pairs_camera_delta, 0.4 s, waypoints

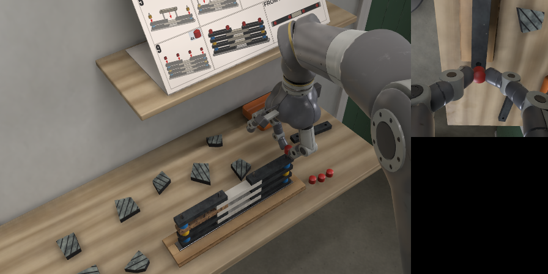R 189 21 940, 5 68 73, -54 -59 59, 11, tips 0 -19 175, 30 99 174, 0 15 177, -30 103 173. Base. Camera 847, -6 -70 -72

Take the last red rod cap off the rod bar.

position x=+1 y=-8 z=-8 grip=-10 thumb thumb_x=+0 thumb_y=+20 thumb_z=-9 index index_x=+0 index_y=-5 index_z=+2 middle middle_x=+0 middle_y=-33 middle_z=-18 ring ring_x=+0 ring_y=-7 ring_z=+4 | base forward=+0 left=+0 turn_left=+0.0
